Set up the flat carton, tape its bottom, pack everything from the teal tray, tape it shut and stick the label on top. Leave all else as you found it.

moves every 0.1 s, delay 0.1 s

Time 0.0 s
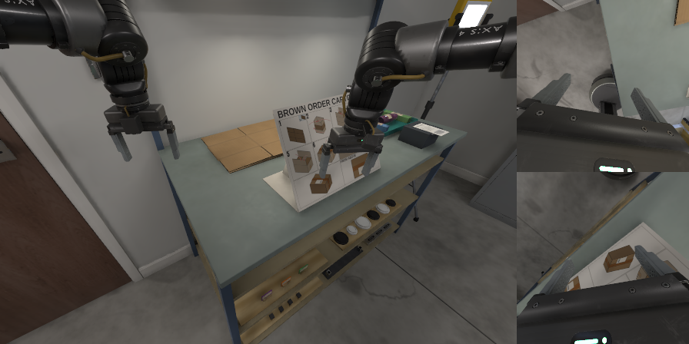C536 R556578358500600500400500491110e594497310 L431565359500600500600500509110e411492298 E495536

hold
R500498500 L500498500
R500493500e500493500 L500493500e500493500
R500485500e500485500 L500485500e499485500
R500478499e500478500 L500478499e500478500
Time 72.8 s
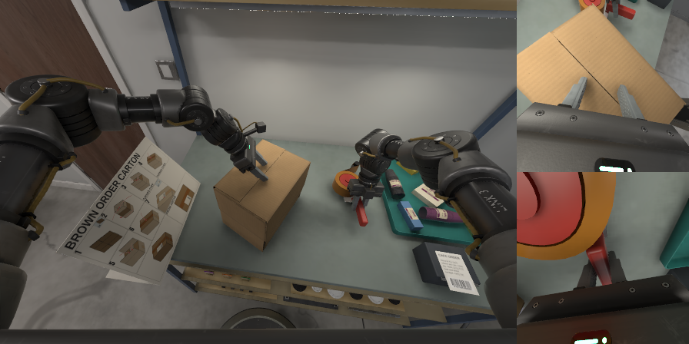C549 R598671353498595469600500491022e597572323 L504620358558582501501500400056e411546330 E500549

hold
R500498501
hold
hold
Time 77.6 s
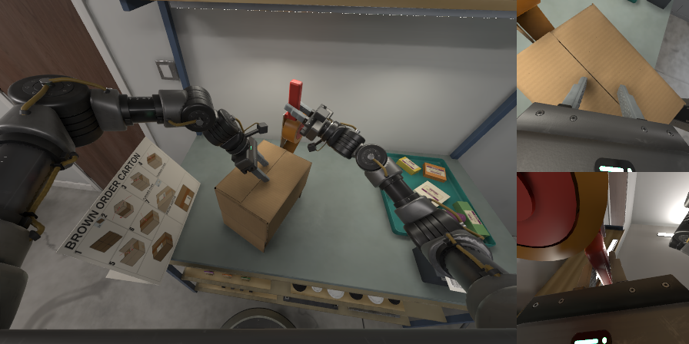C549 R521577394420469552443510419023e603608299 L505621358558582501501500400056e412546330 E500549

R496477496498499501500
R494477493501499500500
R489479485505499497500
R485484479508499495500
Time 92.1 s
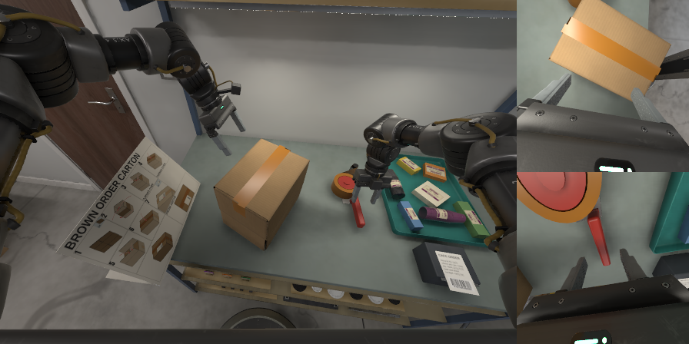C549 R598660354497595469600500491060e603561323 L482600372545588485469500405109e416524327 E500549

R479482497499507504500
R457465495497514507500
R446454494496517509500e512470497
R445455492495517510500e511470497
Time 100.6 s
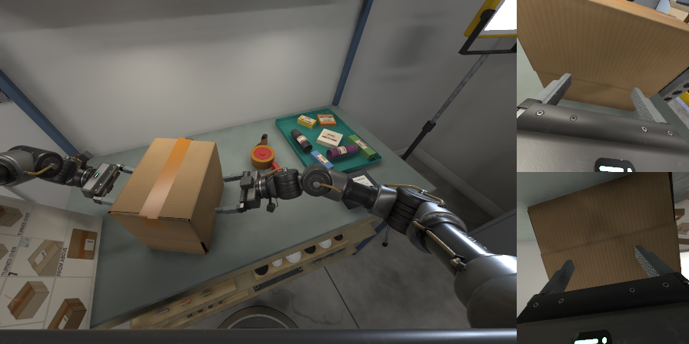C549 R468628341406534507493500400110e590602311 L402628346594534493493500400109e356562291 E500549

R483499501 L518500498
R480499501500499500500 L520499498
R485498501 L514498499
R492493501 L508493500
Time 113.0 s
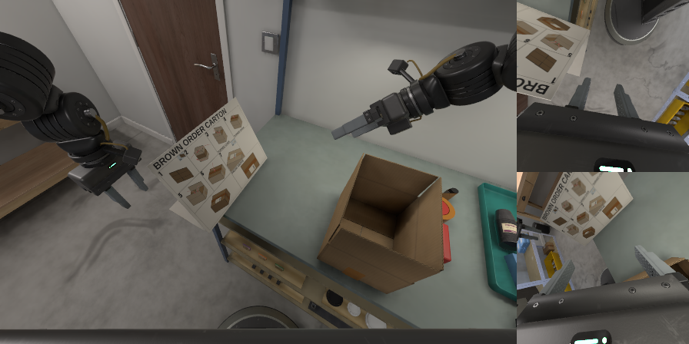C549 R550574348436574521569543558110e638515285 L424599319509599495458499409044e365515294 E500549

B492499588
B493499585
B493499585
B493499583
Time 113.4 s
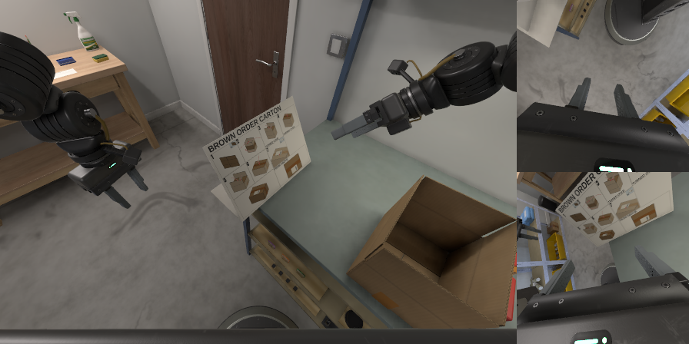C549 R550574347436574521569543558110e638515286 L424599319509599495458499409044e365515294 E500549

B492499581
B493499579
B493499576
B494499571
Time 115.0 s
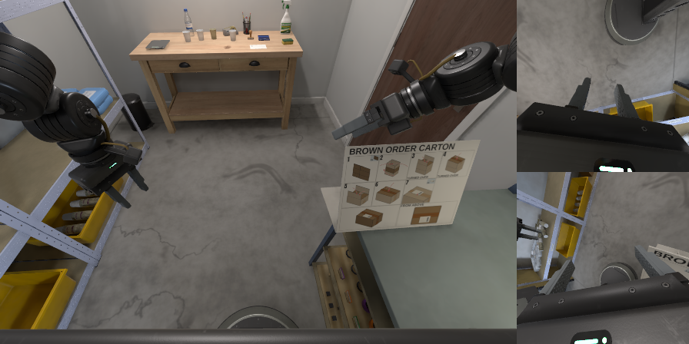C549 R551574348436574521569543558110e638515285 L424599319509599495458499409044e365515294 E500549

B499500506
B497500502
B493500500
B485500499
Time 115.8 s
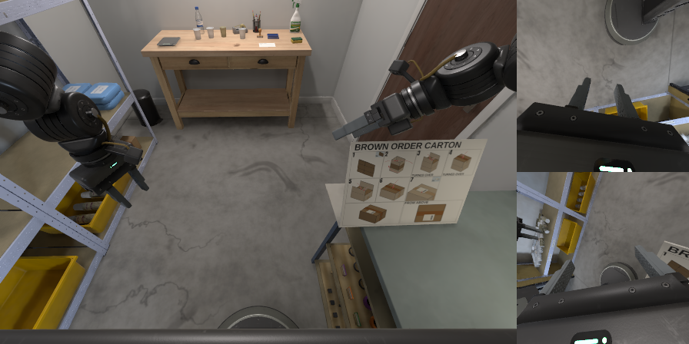C549 R551574347436574521569543558110e638515284 L424599319509599495458499409044e366515294 E500549

B451500496
B445500497
B441500497
B436501497
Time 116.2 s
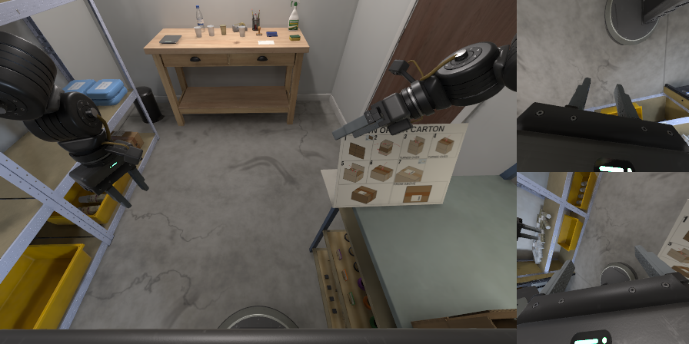C549 R551574347436574521569543558110e638515285 L424599319509599495458499409044e365515294 E500549

B432501497
B429501499
B427501500
B427501500
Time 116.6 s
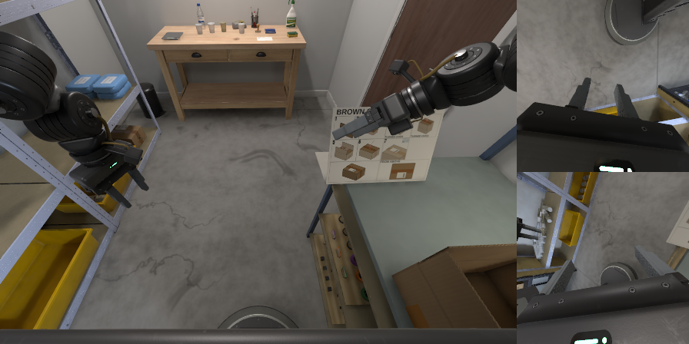C549 R551574347436574521569543558110e638515285 L424599319509599495458499409044e365515294 E500549

B426500501
R500500501 B426500502
B427500500
B430501499
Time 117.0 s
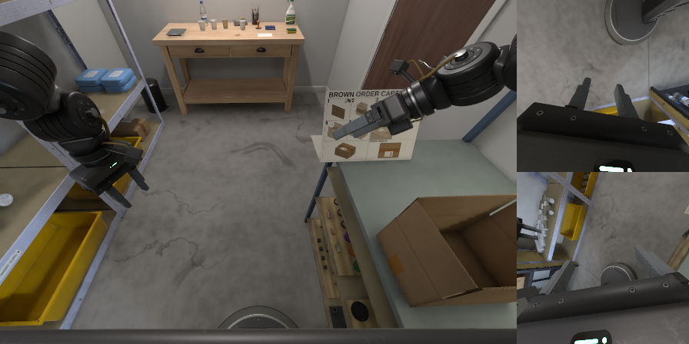C549 R551574347436574521569543558110e638515285 L424599319509599495458499409044e366515294 E500549

B432500500
B435500502
B440500501
B444500500
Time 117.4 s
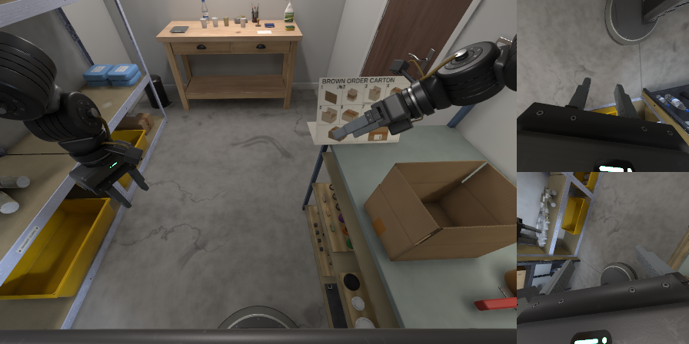C548 R551574348436574521569543559110e638515286 L424598319509599495458499409044e365515295 E500549

B450500500
B455500500
B461500500
B468500501
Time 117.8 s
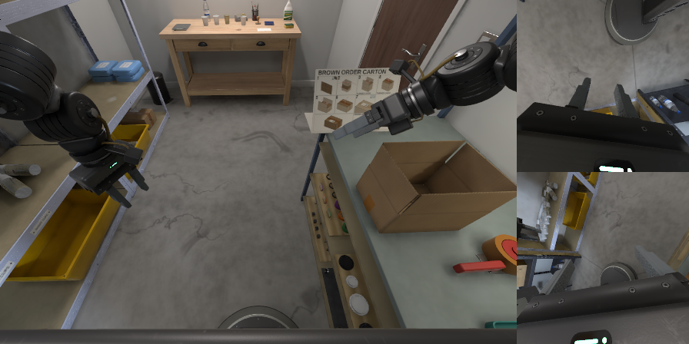C548 R551574347436574521569543559110e638515284 L424599319509599495458499409044e365515293 E500549

B475500500
B483500500
B491500500
B498500499
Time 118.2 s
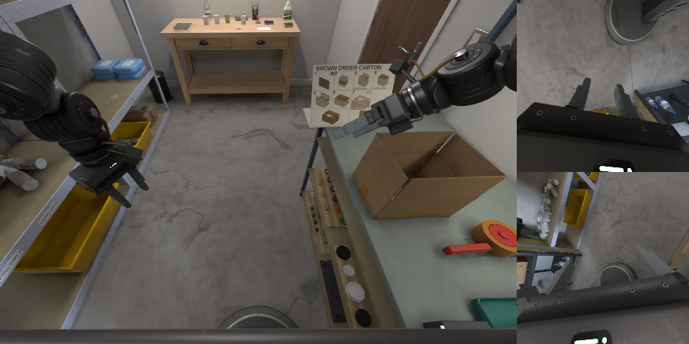C548 R551574348436574521569543559110e638515286 L424599319509599495458500409044e366515295 E500549

B503500492
B507500481
B511500470
R502500500 L502500501 B514500459
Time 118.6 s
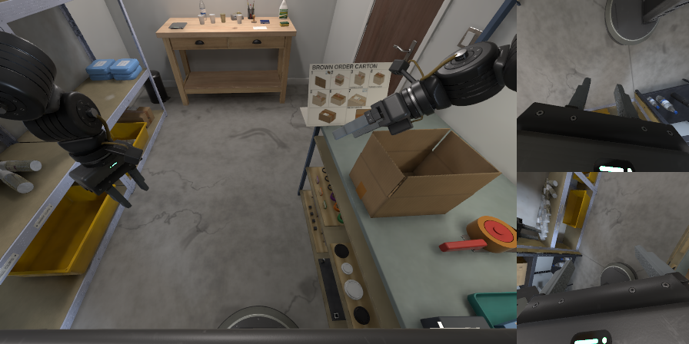C549 R551574347436574521569543558110e639515285 L425599319509599495458499409044e366515294 E500549

B517500450
R502501500 L502500501 B520499440
B523499433
R502500500 L501500501500501500500 B525499428
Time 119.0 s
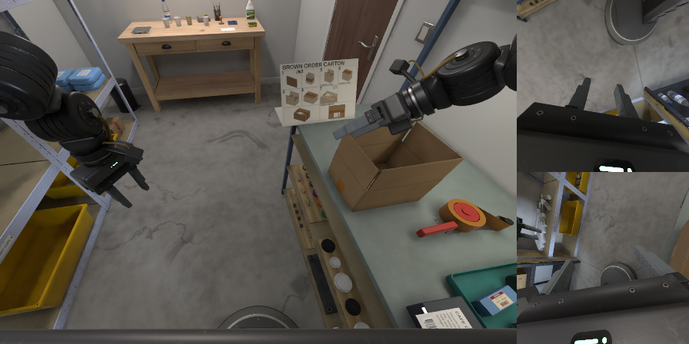C549 R551574347436574521569543558110e638515285 L425599319509599495458499409044e366515295 E500549

B527498423
B527498418
L502499500 B527498419
B528498420
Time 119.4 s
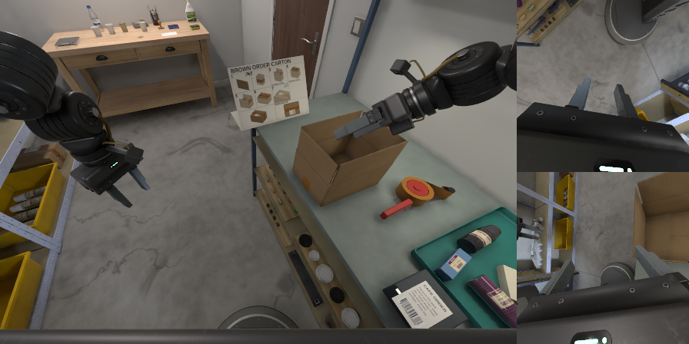C549 R551574347436574521569543558110e639515284 L425599319509599495457499410044e366515295 E500549

B528498420
B526498423
B524498429
B523499434
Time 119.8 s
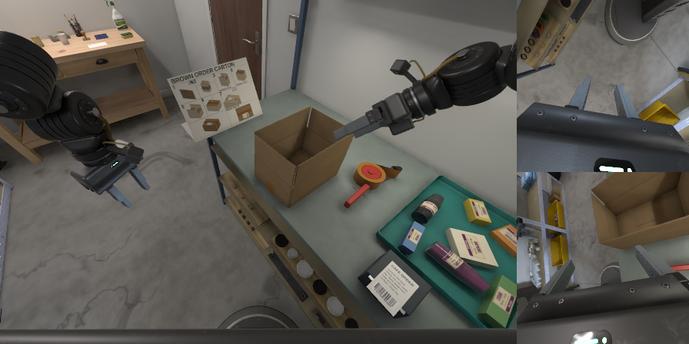C549 R551574347436574521569543558110e639515284 L425599319509599495457499410044e366515294 E500549

B520499441
L499500499 B517499450
R499500499 B514499459
B510499470
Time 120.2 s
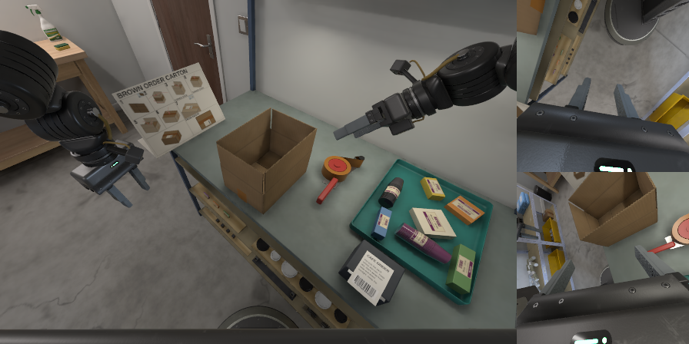C549 R551574347436574521569543558110e638515284 L425599319509599495457499410044e366515294 E500549

R498499499 B507500480
R498499499 L499500498
L498500498
hold
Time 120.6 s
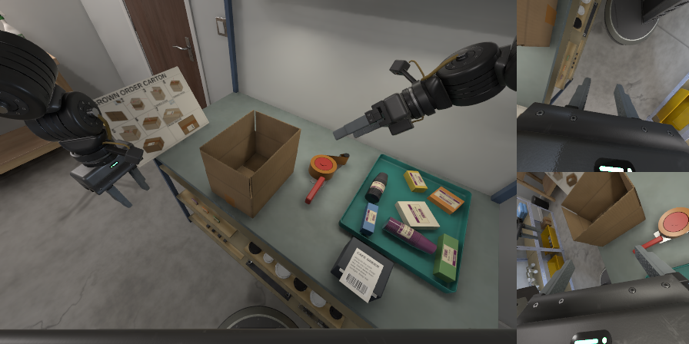C549 R551574347436574521569543558110e638515285 L425599319509599495457499410044e365515294 E500549

R499499499
L500499500500499500500
hold
hold
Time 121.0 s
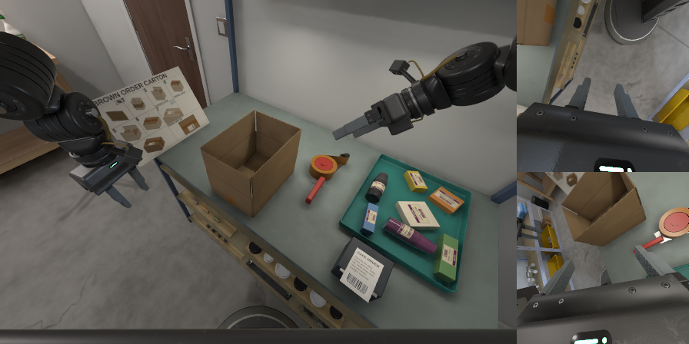C549 R551574347436574521569543558110e638515285 L424599319509599495458499409044e366515295 E500549

hold
L500500499
hold
hold
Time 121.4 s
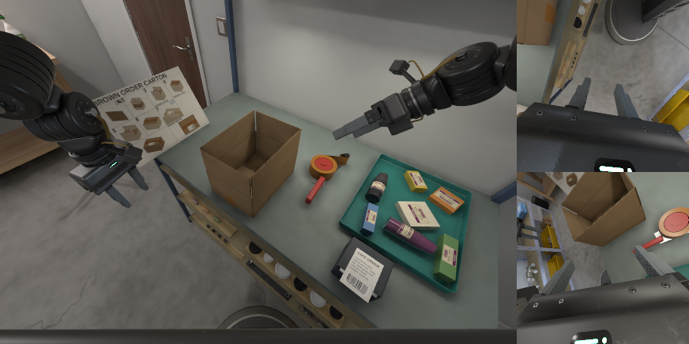C549 R551574347436574521569543558110e638515285 L424599319509599495458499409044e365515294 E500549

R500502500 L500502500
R500507500e500507500 L500507500e500507500
R500516500e500516500 L500515500e500516500
R500523500e500523500 L500523500e500523500
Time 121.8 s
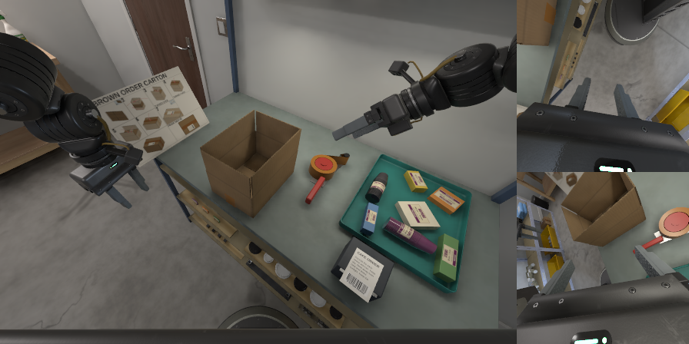C549 R551575347436574521569543558110e638516285 L424599319509599495458499409044e365516295 E500549

R500528500e500526501 L500528500e500526501
R500528500e501526501 L500528500e500526501
R500524500e500524500 L500524500e500524500
R500521500e500522500 L500522500e500523500
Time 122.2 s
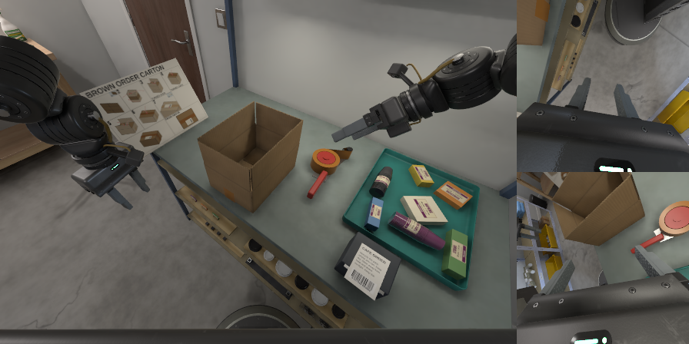C549 R551576347436574521569543558110e638517285 L424600319509599495458499409044e365517295 E500549

R500520499e500521499 L500520500e500521499
R500514499e500518498 L500514500e500517498
R500506500 L500506500
hold
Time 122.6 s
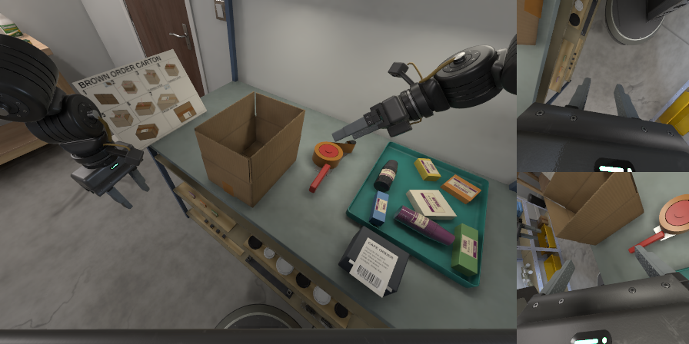C549 R551575347436574521569543558110e638515285 L424599319509599495458499409044e365515294 E500549

hold
hold
hold
R509509498495506498491
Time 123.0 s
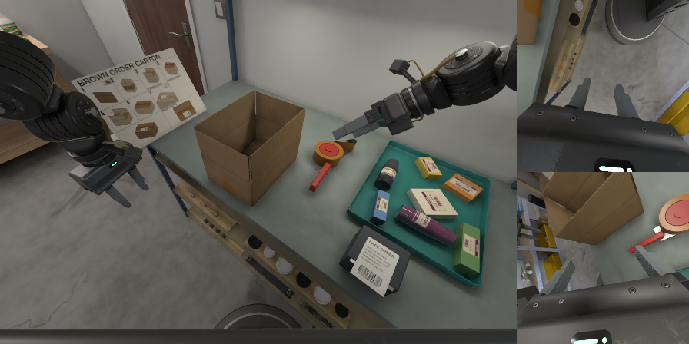C549 R551574347436574521569543558110e638515285 L424599319509599495458499409044e365515294 E500549

R519517496491512495483
R524522494488515493500
R524522494489515493491
R524522494489515493500
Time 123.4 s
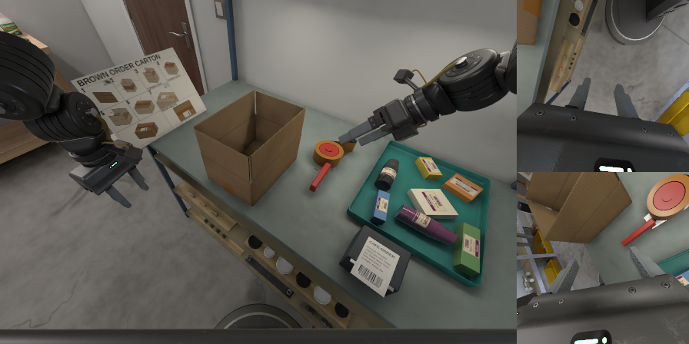C549 R557580346443580521578544544093e639515284 L424599319509599495458499409044e365515294 E500549

R524522494489515493492
R525522494489515492500e502508503
R525522494490515492491e501510505
R525523494490515492500
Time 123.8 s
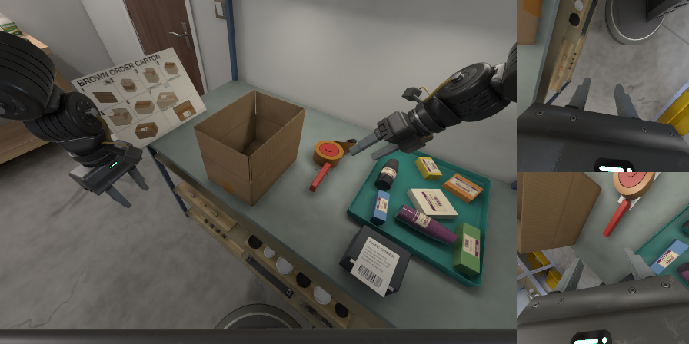C549 R567589344456588519589541519076e640517284 L424599319509599495458499409044e365515294 E500549

R525522494490515492491
R525522493490515491500
R525522493491516490492e498509508
R526523493492516490500e498509508
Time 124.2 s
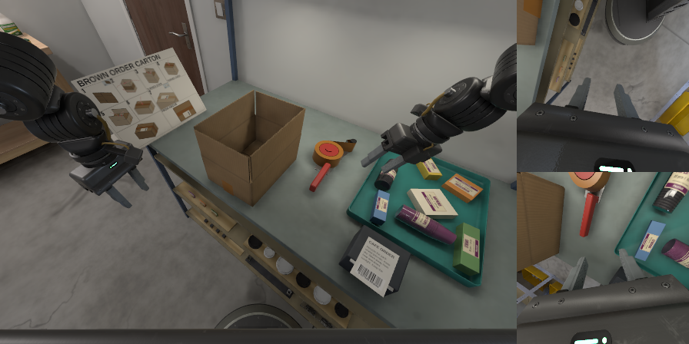C549 R577598341470594514595531494058e639519286 L424599319509599495458499409044e365515294 E500549

R526523493492515490500
R526522493492515490500
R526523492492515490500
R527522493493515489500
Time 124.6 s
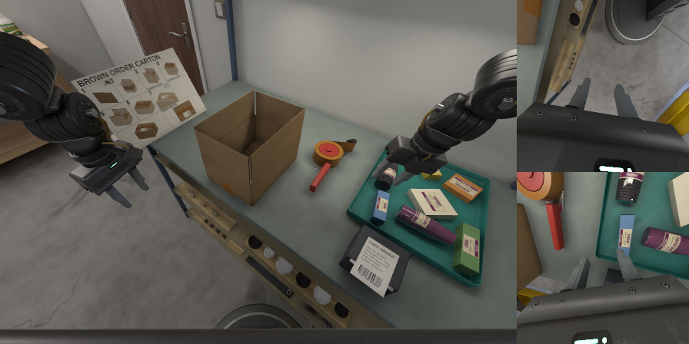C549 R588607338486599507594516470050e638522290 L424599319509599495458499409044e365515294 E500549

R525521493494514489500
R516513495496509493500
hold
R501500500
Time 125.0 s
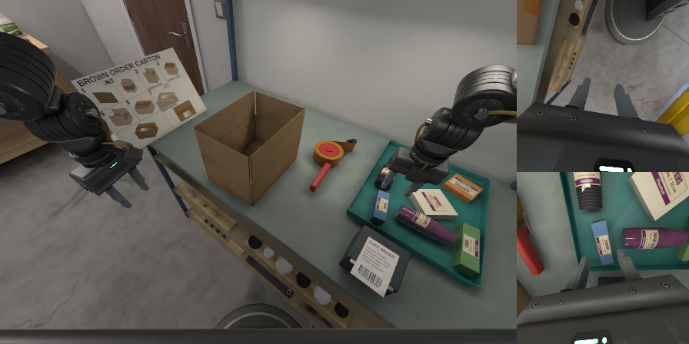C549 R598616335500600500588500452050e636524293 L424599319509599495458499409044e365515294 E500549

hold
hold
hold
hold
R499500501
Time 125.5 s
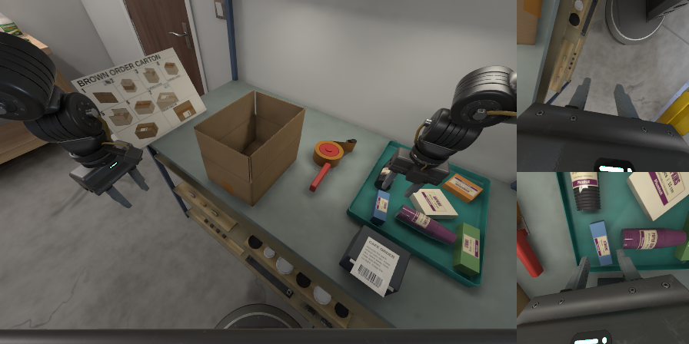C549 R598616335500600500588500452050e636524293 L424599319509599495458499409044e365515294 E500549

hold
R499500501
hold
hold
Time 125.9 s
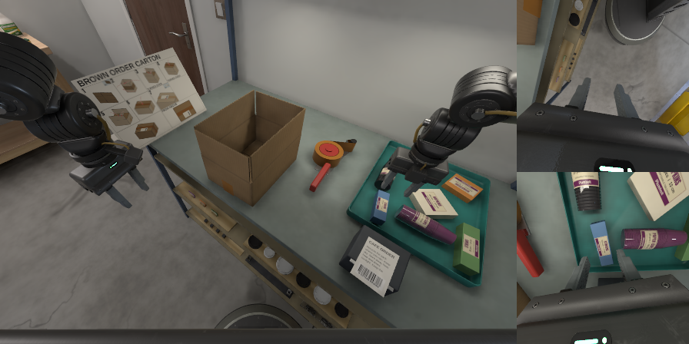C549 R597616336500600500588500452050e636524294 L424599319509599495458499409044e365515294 E500549

hold
R498521497
R496541494500501499500
R497548494e499531511
R499542498e500530508
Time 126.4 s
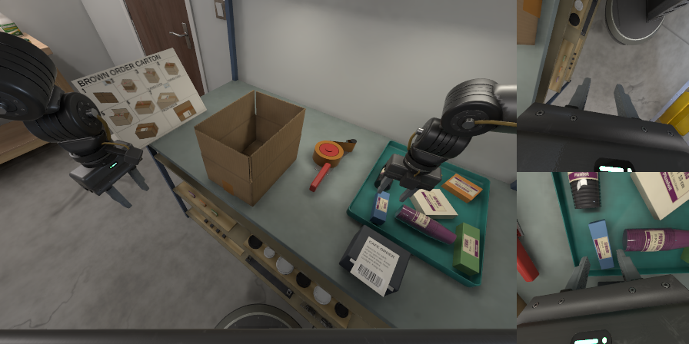C548 R597624335500600500587500451050e635528296 L425599319509599495458500409044e366515295 E500549

R500534499e501528505
R500525499e502523502
R500513500e502514500
R500504500
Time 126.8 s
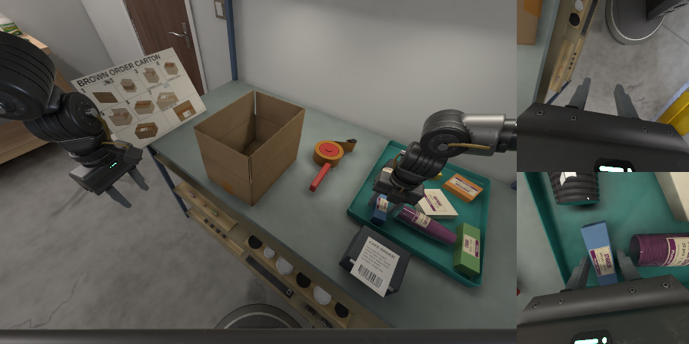C549 R596638334501600500587499451050e635539299 L424599319509599495458499409044e365515294 E500549

hold
R500500499500500500475
R500500500
hold
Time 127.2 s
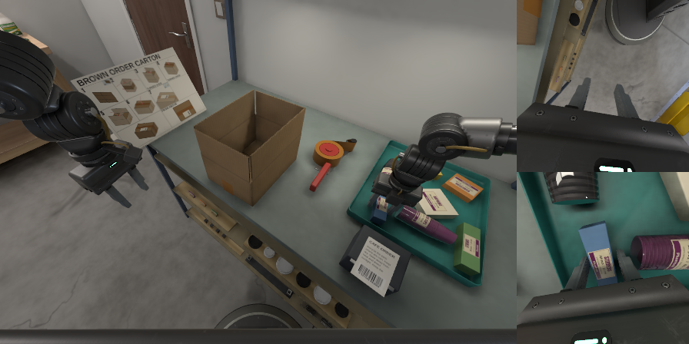C549 R596639334501600500587499451045e636541298 L424598319509599495458499409044e365515294 E500549

hold
hold
hold
R500498500
R500491500
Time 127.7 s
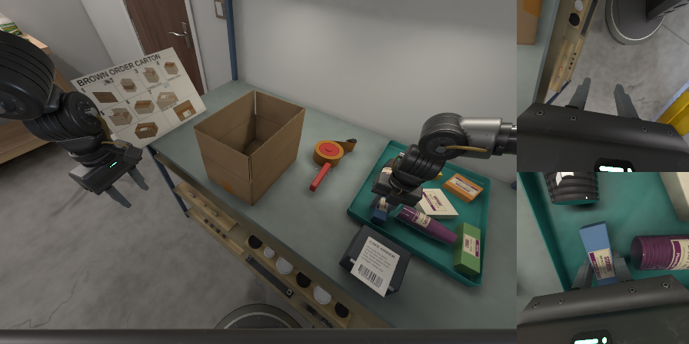C549 R596639334501600500587499451034e636541299 L424598319509599495458499409044e365515294 E500549

R500482500
R499470500
R499463499
R499463500
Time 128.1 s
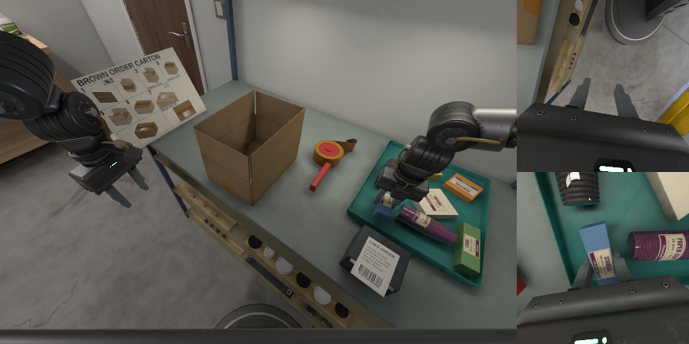C549 R596628334501600500587500451034e637535296 L424598319509599495458499409044e365515294 E500549

R500469500
R500481500
hold
hold
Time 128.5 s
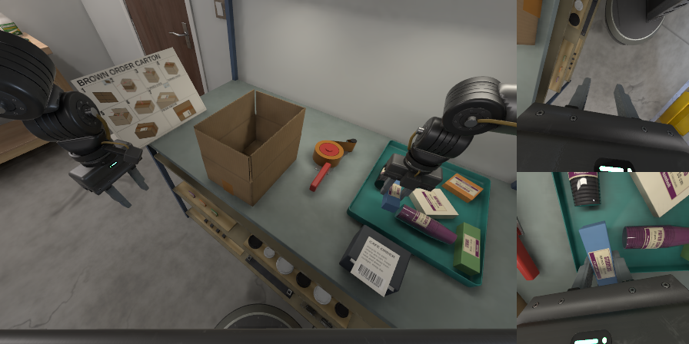C549 R596620334501600500587499451034e637531295 L424598319509599495458499409044e365515294 E500549

hold
R487483511500491501500e486481510
R474466522500481501500e474465518
R467456528500476500500e466462522
R466458527500477499500e466468520
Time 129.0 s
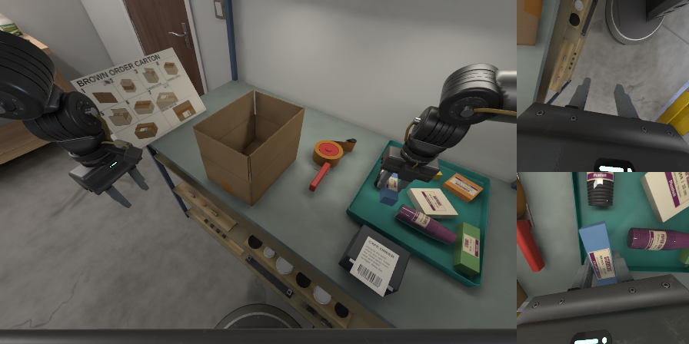C549 R591613339500600500593500463034e631524298 L424598319509599495458499409044e365515295 E500549

R467459528500477500500e462464517
R468460528500476500500e459463515
R467461529500476500500
R464463530500477500500
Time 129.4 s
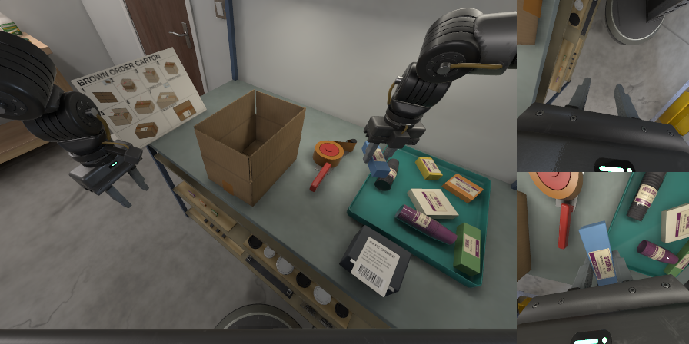C549 R578596350500600500600500496034e616509306 L424599319509599495458499409044e365515294 E500549

R462467532500477500500
R461470533500476500500
R460473534501476500500
R459475535501476501500
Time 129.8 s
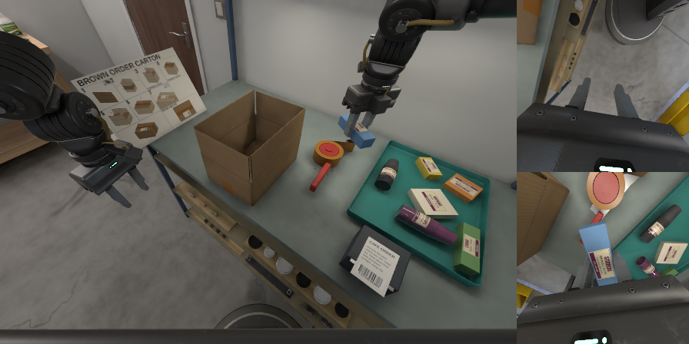C549 R561581365500600499594500533034e590500314 L424599319509599495458499409044e366515294 E500549

R459477535500477500500
R461479533500478500500
R474486522501486500500
R490495509501494500500
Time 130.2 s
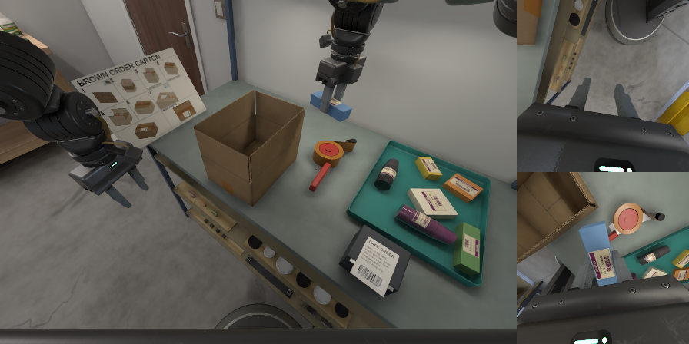C549 R546573377500600499581501559034e568499318 L424599319509599495458499409044e365515294 E500549

hold
hold
hold
hold
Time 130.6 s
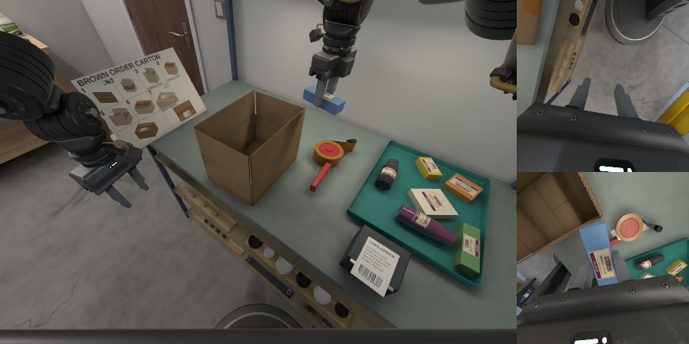C549 R543571379500600500578500563034e563499319 L424598319509599495458499409044e365515294 E500549

hold
R498499499
hold
hold
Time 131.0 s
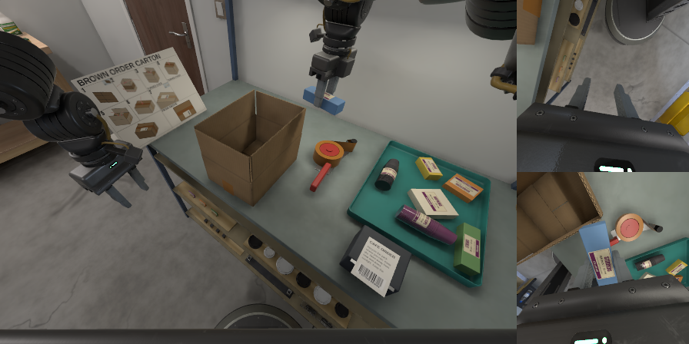C549 R543571379500600500578500563034e564499318 L425599319509599495458499409044e366515294 E500549

hold
hold
B500500501
R500500500 B502500511
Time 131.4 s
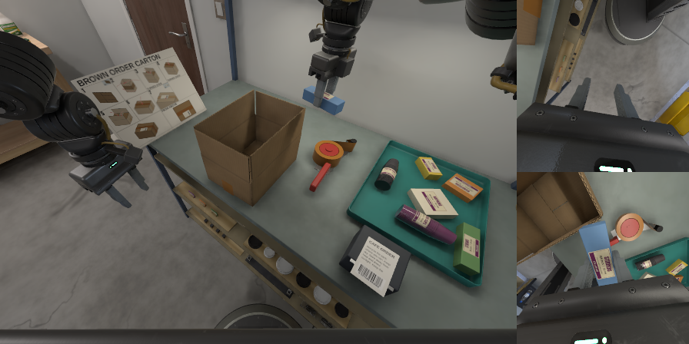C549 R543571379500600500578500563034e564499318 L424599319509599495458499409044e365515294 E500549

B506500528
R498500500 L498500500 B509500546
L496501500 B511501556
R496500501 B511501558
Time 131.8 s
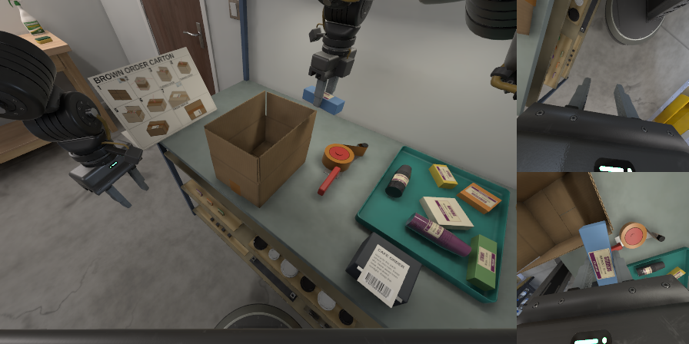C549 R543571379500600500578500563034e560499321 L424598319509599495458499409044e363515292 E500549

R498499500 B510500550
B507500535
L504498499 B504500517
R505500499
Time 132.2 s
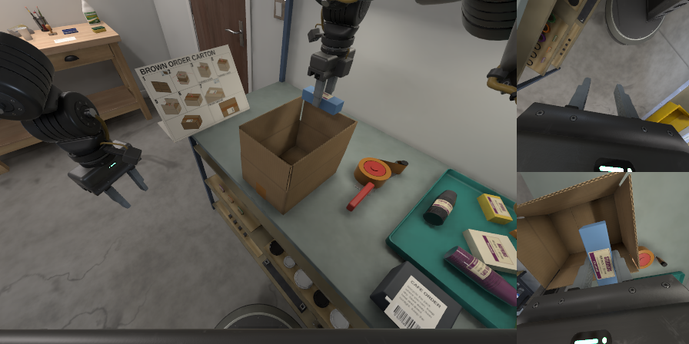C549 R543571379501600499578500563034e564499318 L424599319510599495458499409044e366515294 E500549

R504500499
L501500500
hold
hold
